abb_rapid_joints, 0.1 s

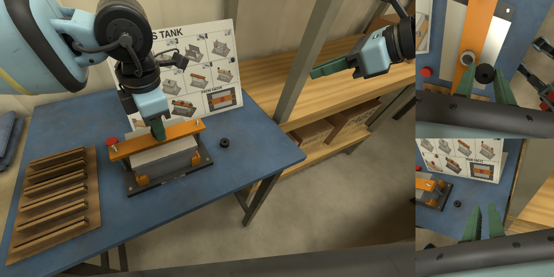R joints 125 73 -87 109 -75 55 -10, 547 -298 242, 52 52 -68, 71 -71 0, 13. L joints 125 27 -89 103 -80 93 11, 466 81 165, 1 -1 -100, -91 -41 0, 30. Torso joints 427. Base. Head -5 50. Camera 180 -7 465, 64 -6 -77, -9 -100 0
T_ROB_R: MoveAbsJ [125.2,72.9,-86.9,108.8,-75.3,55.2,-9.8], vmax, fine, tool0;
T_ROB_R: g_MoveTo 12.6;
T_ROB_L: MoveAbsJ [124.5,26.5,-88.9,102.5,-80.2,92.9,10.6], vmax, fine, tool0;
T_ROB_L: g_MoveTo 30.4;
Set_torso [426.6];
Set_base [0.0,0.0,0.0];
Set_head [-5.1,50.0];

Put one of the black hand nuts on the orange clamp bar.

T_ROB_R: MoveAbsJ [125.2,72.9,-87.0,108.8,-75.3,55.1,-9.8], vmax, fine, tool0;
T_ROB_L: MoveAbsJ [125.3,34.3,-89.7,106.3,-79.4,93.7,7.1], vmax, fine, tool0;
T_ROB_L: g_MoveTo 0.0;
Set_base [0.2,0.2,0.0];
